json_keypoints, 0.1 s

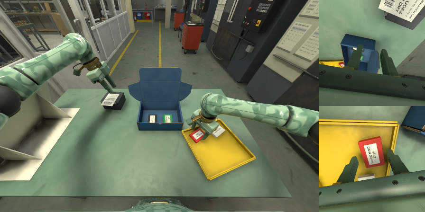R 425 -205 56, 0 0 -100, 83 55 -1, 65. L 594 248 212, 0 -32 -95, 100 -1 0, 40. Base. Head 0 46. Camera 138 0 549, 69 0 -72, 0 -100 0
{"right": {"points": [425.1, -204.8, 176.0, 389.3, -228.7, 56.2, 459.8, -181.9, 55.7]}, "left": {"points": [594.0, 286.5, 326.0, 623.7, 247.8, 212.4, 564.2, 248.5, 212.2]}, "base": [0.0, 0.0, 0.000], "head": [-0.001, 0.803]}

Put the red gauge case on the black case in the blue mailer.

{"right": {"points": [424.3, -205.9, 156.5, 388.8, -229.7, 36.6, 459.2, -182.9, 36.3]}, "left": {"points": [594.2, 286.3, 326.0, 623.8, 247.6, 212.4, 564.3, 248.3, 212.2]}, "base": [0.0, -0.2, 0.000], "head": [0.001, 0.803]}
